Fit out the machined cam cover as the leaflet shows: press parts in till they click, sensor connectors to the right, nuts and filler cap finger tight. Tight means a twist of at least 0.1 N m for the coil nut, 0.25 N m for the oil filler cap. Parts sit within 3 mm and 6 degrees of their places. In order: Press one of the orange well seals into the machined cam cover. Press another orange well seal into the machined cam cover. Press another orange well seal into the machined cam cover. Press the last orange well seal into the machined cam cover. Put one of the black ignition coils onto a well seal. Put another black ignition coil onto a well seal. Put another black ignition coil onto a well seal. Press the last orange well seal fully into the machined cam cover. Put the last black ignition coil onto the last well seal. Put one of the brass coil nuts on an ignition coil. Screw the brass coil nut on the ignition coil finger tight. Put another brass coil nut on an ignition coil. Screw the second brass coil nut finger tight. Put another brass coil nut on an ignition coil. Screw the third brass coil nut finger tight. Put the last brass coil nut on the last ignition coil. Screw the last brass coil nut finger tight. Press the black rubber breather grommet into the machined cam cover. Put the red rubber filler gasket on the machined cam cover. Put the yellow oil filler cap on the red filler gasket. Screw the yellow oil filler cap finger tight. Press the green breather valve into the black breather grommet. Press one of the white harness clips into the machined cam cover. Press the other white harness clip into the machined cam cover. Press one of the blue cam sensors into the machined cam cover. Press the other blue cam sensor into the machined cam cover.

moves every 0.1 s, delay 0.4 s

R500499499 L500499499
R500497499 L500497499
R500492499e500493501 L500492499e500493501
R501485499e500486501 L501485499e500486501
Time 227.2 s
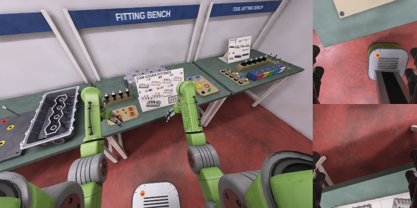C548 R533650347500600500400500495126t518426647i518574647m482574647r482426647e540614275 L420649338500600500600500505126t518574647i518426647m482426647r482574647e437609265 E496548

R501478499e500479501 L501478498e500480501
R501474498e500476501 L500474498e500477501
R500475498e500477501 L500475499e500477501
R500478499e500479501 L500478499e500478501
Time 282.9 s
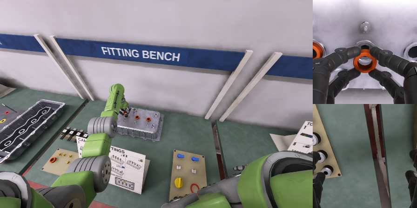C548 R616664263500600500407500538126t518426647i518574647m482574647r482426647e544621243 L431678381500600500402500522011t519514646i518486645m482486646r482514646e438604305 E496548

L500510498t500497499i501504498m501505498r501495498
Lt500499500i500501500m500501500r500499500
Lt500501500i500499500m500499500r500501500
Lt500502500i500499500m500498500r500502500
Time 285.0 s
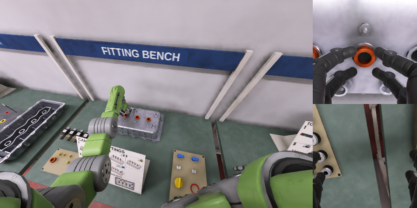C548 R616664263500600500407500538126t518426647i518574647m482574647r482426647e544621243 L431682381500600500402499522024t518520646i518480646m482480647r482520647e438606305 E496548

Lt500494500i500506500m500506500r500495500
Lt500494500i500506500m500506500r500495500
Lt500495500i500506500m500506500r500495500
Lt500494500i500506500m500506500r500495500
Lt500495500i500506500m500506500r500495500
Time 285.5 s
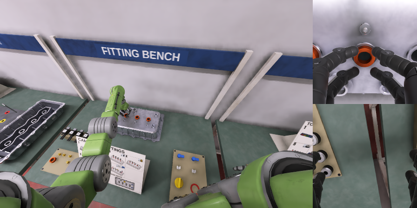C548 R616664263500600500407500538126t518426647i518574647m482574647r482426647e544621243 L431682381500600500402499522017t518517647i518483647m482484647r482516647e438605305 E496548

Lt500495500i500506500r500495500
Lt500498499i500503499m500503499r500498499
L500501498t500492496i500512494m500511494r500489495
L500504498t500485492i500522488m500522488r500479489
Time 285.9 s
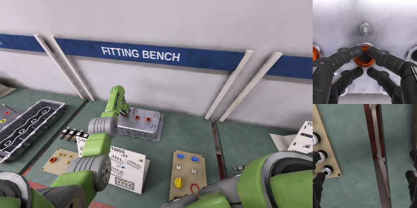C548 R616664263500600500407500538126t518426647i518574647m482574647r482426647e544622243 L431682381500600500402500522004t518510647i518490647m482491647r482511647e438605305 E496548

L500506499t500478487i500531480m500531480r500469481
L499507499t500478488i500532480m500531480r500469481
L499508498t500478488i500531480
hold
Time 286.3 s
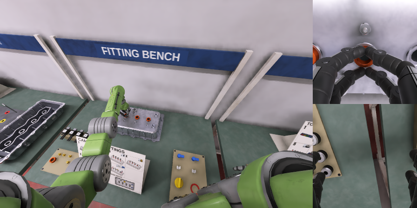C548 R616664263500600500407500538126t518426647i518574647m482574647r482426647e544621243 L431682381500600500402500522000t518506646i518494647m482495647r482507646e438606305 E496548

hold
L499502498
L499497498t500479488i500531481r500470481
L499492498t500488492i500520488m500519488r500480488
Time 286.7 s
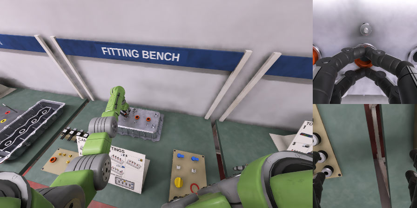C548 R615664263500600500407500538126t518426647i518574647m482574647r482426647e544622244 L431683382500600501403499522000t518504646i518495646m482496646r482506646e437606307 E496548

L499488498t500506498i500498497m500497497r500502497e500499498
L500491498t500516500i500482500m500481500r500517500e499500500
Lt500519501i500480501m500480501r500519501e499499501
hold
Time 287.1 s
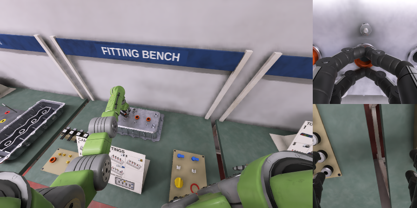C548 R616664263500600500407500538126t518426647i518574647m482574647r482426647e544622243 L431683381500600500402500522000t518504646i518495646m482496646r482506646e438605305 E496548

Lm500492501
hold
hold
B500504497
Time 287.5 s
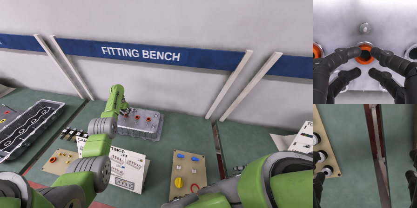C548 R616664263500600500407500538126t518426647i518574647m482574647r482426647e544621243 L431679381500600501402500522020t518518646i518482646m482483646r482518645e438605305 E496548

B501515489
B501529478
L495501498500500499500 B502540469
B503545466
